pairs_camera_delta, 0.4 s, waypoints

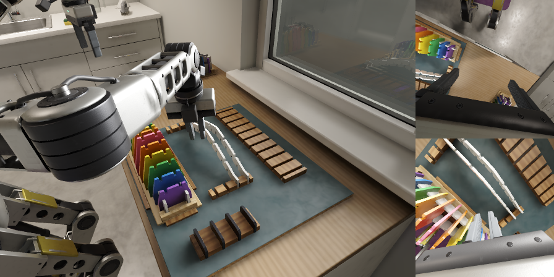R -27 -12 648, 12 70 70, 99 -7 -11, 16. L -358 -276 767, 5 79 61, -64 -44 63, 110. Base. Camera 528, -5 -79 -61

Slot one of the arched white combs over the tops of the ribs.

R: position x=+26 y=-34 z=+46 rotation rx=-8.0 ry=-22.0 rz=-14.9 | L: position x=+0 y=+0 z=+0 | base forward=+0 left=+0 turn_left=+0.0
